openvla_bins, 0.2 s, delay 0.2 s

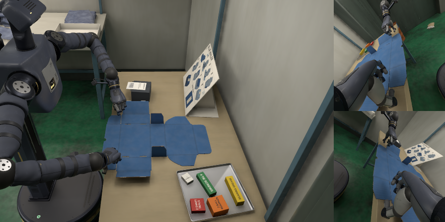R -259 244 1234, 1 66 75, 30 -72 63, 29, tips 16 16 107, 16 78 107, 6 44 74, -10 40 66, -21 40 60. L -278 13 1518, 2 87 50, -39 -45 80, 29, tips 16 -16 107, 16 -78 107, 6 -43 74, -10 -41 66, -21 -39 60. Base. Camera 1780, 4 -78 -63

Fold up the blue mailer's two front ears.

129 131 131 128 127 127 78 128 128 128 128 128 128 128 128 128 128 128 128 128 128 128 128 131 130 128 128 128 79 128 128 128 128 128 128 128 128 128 128 128 128 128 128 128 128 128 128
